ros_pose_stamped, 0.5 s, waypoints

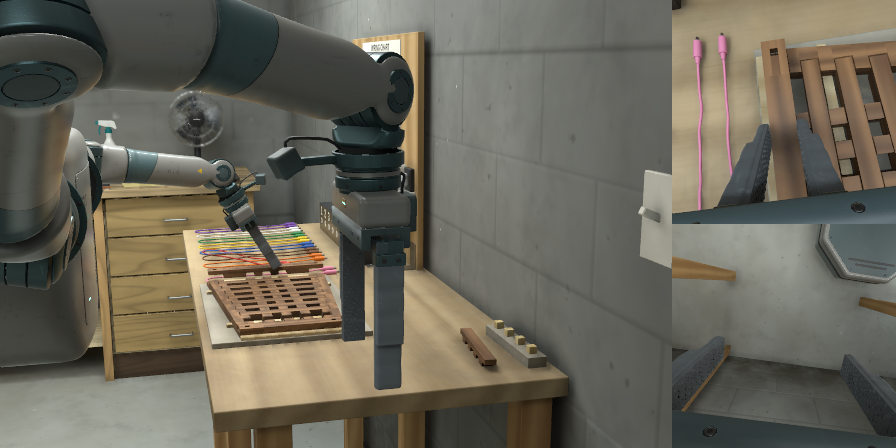R 429 -422 264, 0 0 -100, 0 100 0, 128. L 494 799 65, 50 0 -86, 0 -100 0, 29. Base. Camera 235 -1193 550, 20 96 -19, 98 -21 -1
right_pose: {position: {x: 0.4285, y: -0.4215, z: 0.2640}, orientation: {x: 0.000, y: -1.000, z: 0.000, w: 0.001}}
right_gripper: {position: 0.1280}
left_pose: {position: {x: 0.4940, y: 0.7992, z: 0.0649}, orientation: {x: 0.965, y: 0.000, z: 0.261, w: 0.001}}
left_gripper: {position: 0.0289}
base: {forward: 0.0000, left: 0.0000, turn_left: 0.000}

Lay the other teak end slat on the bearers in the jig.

right_pose: {position: {x: 0.4286, y: -0.4212, z: 0.2641}, orientation: {x: 0.000, y: -1.000, z: -0.001, w: 0.001}}
left_pose: {position: {x: 0.4941, y: 0.7994, z: 0.0513}, orientation: {x: 0.966, y: 0.000, z: 0.260, w: 0.004}}
left_gripper: {position: 0.0002}
base: {forward: 0.0000, left: 0.0002, turn_left: 0.000}
